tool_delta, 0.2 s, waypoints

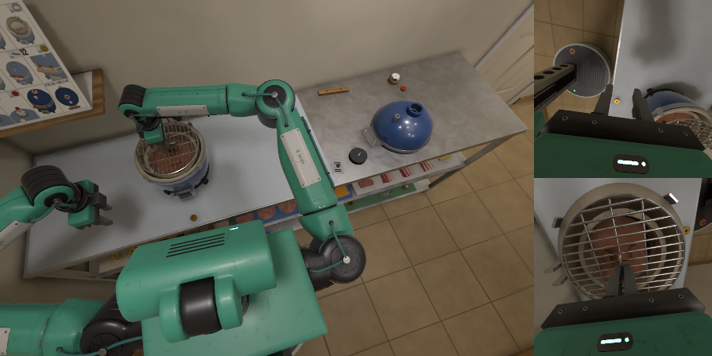R -354 727 457, 0 100 0, 30 0 -96, 5. L -464 689 198, 0 100 0, -30 0 96, 35. Base. Camera 940, -1 91 41, 100 1 0

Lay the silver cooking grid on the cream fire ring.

R500500502500500500495 L501500500500500501500 B500500500
